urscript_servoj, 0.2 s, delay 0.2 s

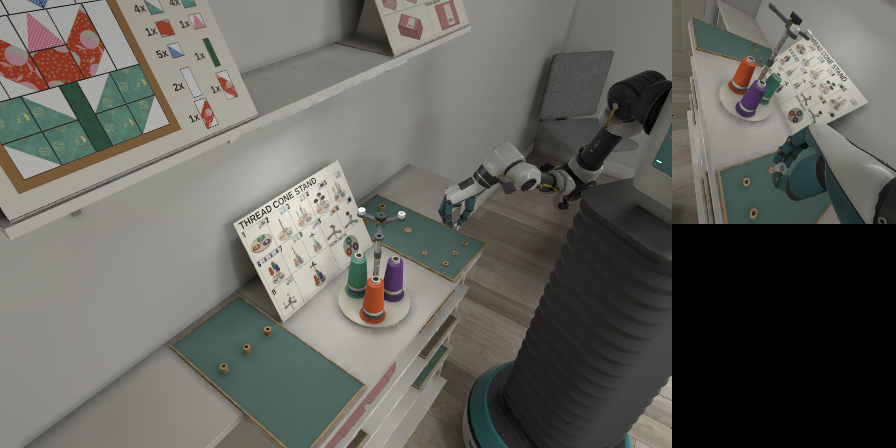R joints -14 21 133 3 -84 30, 353 -313 174, 1 0 -100, 95 -31 1, 10, tips 15 33 124, 24 57 126, 6 60 125, -10 42 56, -22 42 51. Torso joints 458. Base. Camera 1026 529 941, -28 -75 -61, -94 34 1
servoj([-0.2423, 0.3588, 2.3167, 0.0455, -1.4658, 0.5172])
rq_move(228)
set_thumb([0.015, 0.033, 0.124])
set_index([0.024, 0.057, 0.126])
set_middle([0.006, 0.060, 0.125])
set_ring([-0.010, 0.042, 0.056])
set_little([-0.022, 0.042, 0.051])
set_torso([0.458])
set_base([0.000, 0.000, 0.0000])

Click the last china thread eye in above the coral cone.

servoj([0.0106, 0.4525, 2.4729, 0.1912, -1.8551, 0.5623])
rq_move(255)
set_thumb([0.016, 0.042, 0.122])
set_index([0.023, 0.053, 0.124])
set_middle([0.006, 0.055, 0.123])
set_little([-0.021, 0.041, 0.052])
set_base([0.000, 0.000, 0.0001])
